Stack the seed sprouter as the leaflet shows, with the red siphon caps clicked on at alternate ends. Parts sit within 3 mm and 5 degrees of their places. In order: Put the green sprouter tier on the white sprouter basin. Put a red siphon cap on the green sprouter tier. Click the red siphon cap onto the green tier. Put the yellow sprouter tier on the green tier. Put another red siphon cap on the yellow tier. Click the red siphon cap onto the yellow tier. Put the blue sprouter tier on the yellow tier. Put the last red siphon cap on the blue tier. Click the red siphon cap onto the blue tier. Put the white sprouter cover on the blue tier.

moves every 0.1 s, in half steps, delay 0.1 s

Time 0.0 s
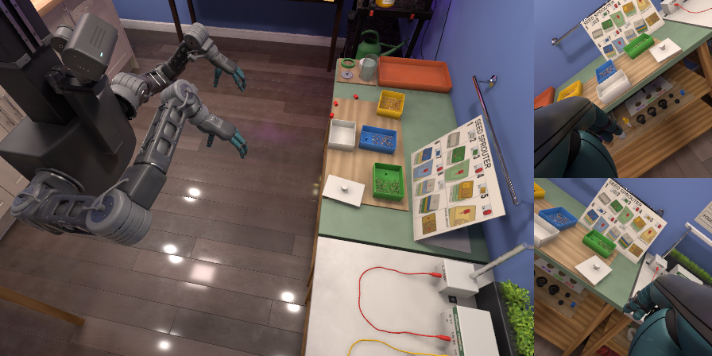C554 R463679408500600500598500479096t515488623i521606624m504606625r487607622e417643325 L455697507499600500402499520096t515512623i521394624m504394625r487393622e375711542

hold
R500494500 L500494500
R500482500e500482500 L500482500e500482500
R500464500e500464500 L500464500e500464500
R500450500e500452500 L500450500e502452501
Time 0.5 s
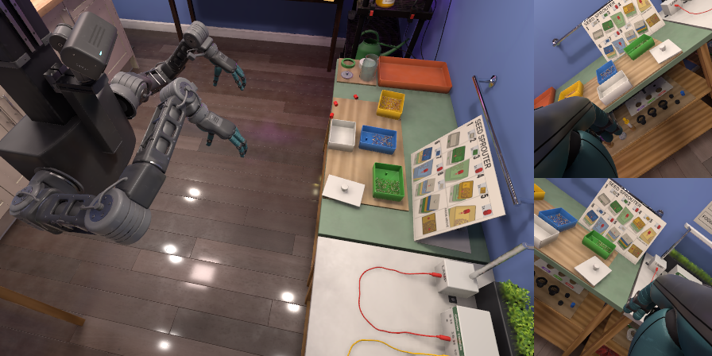C554 R463677408500600500598500479096t515488623i521606624m504606625r487607622e417641325 L455694507499600500402499520096t515512623i521394624m504394625r487393622e376710543

R500446500e499452502 L500446500e505450503
R500450500e499454502 L500450500e503452502
R500456500e500456500 L500456500e500456500
R500458500e500456500 L500458500e500456500
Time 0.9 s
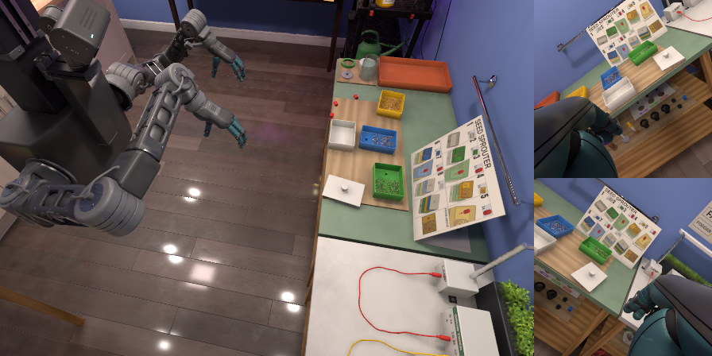C554 R463666408500600500598500479096t515488623i521606624m504606625r487607622e417632325 L455684507499600500402499520096t515512623i521394624m504394625r487393622e376700543

R500460500e500458500 L500462500e498460499
R500472500e501466498 L500474500e493468496
R500490500 L500490500
hold
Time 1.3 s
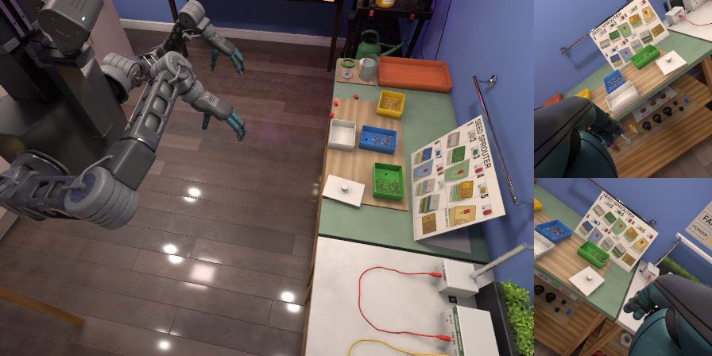C554 R463660408500600500598500479096t515488623i521606624m504606625r487607622e417623325 L455677507499600500402499520096t515512623i521394624m504394625r487393622e376692543

hold
hold
hold
B502500500
B508500500
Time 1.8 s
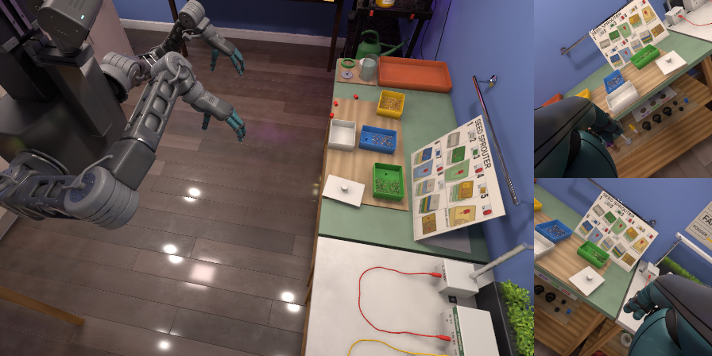C554 R463660408500600500598500479096t515488623i521606624m504606625r487607622e417623325 L455677507499600500402499520096t515512623i521394624m504394625r487393622e375691542

B518500499
B530500498
B540501497
B549501497
